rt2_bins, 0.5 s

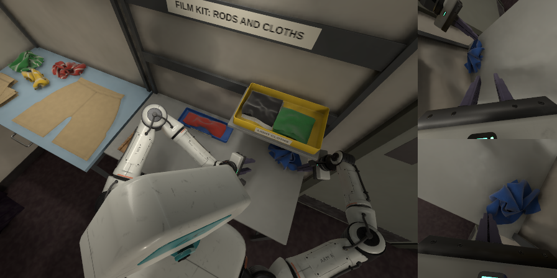R 592 -346 46, 11 26 -96, 92 33 20, 2. L 467 -103 119, 61 -42 -67, -74 0 -67, 39. Base. Camera 79 -79 973, 44 22 -87, 44 -90 -1

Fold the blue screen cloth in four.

0 103 125 137 134 122 123 255 128 128 128 128 128 128 178 128 128 128
